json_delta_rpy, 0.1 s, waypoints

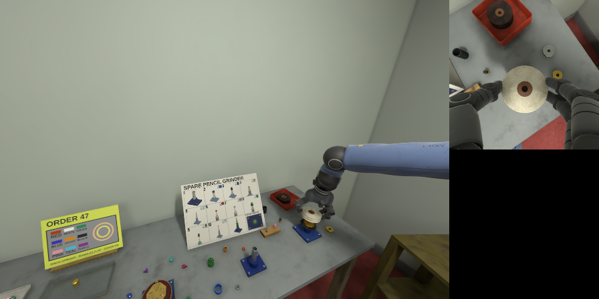R 854 -210 137, 32 1 -95, 3 -100 0, 78, tips 0 -50 176, 15 50 178, -15 50 178. Base. Camera 146 22 700, 89 28 -35, 30 -95 -1

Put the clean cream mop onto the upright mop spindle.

{"arm": {"position": {"x": 0.4, "y": 0.6, "z": -8.5}, "rotation": {"roll": 0.1, "pitch": -0.1, "yaw": 0.0}, "grip": 0.42, "thumb": {"thumb_x": 0.0, "thumb_y": 21.2, "thumb_z": -3.0}, "index": {"index_x": 0.0, "index_y": -17.9, "index_z": -2.0}, "middle": {"middle_x": 0.0, "middle_y": -18.7, "middle_z": -2.0}}}
